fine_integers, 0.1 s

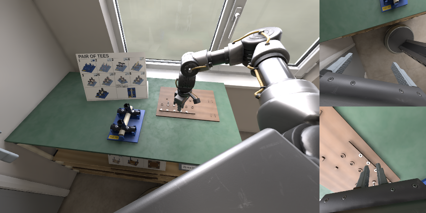R 490 -344 71, 0 1 -100, -47 88 0, 20. L 420 289 334, 0 0 -100, -87 -50 0, 110. Base. Camera 119 -34 655, 57 -27 -77, -43 -90 0
48981,-34443,7116,-7661,30447,75,2018,42032,28945,33375,27193,-15714,58,11000,0,0,0

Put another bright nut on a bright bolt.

47658,-38194,5947,-7667,30467,30,2018,42031,29037,33363,27195,-15713,64,11000,2,1,-1
